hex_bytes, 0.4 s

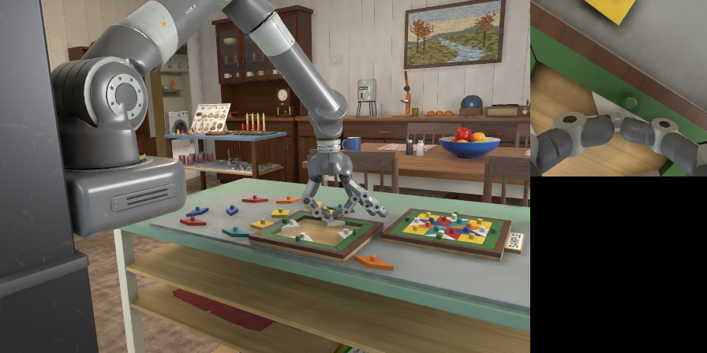R 163 317 1022, 3 100 -1, 100 -3 -9, 4, tips 0 -16 158, 30 111 168, 0 12 160, -30 126 155. Base. Camera 357, -1 19 98, 100 4 0

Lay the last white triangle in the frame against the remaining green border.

800800800800800800ED480079081C8007D382E80088782A800800800800800800
